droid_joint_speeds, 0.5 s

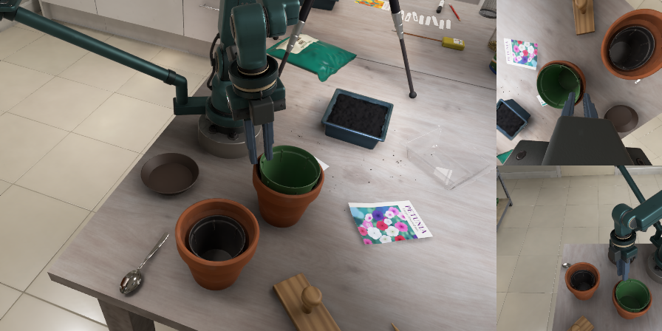R joints -3 6 99 10 75 -4, 240 14 165, -1 17 -99, 9 -98 -17, 15. Camera 719 -128 613, -70 18 -69, 17 98 8

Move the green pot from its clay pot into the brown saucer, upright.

[-0.03, 0.08, 0.26, 0.02, -0.34, -0.04, 0.81]
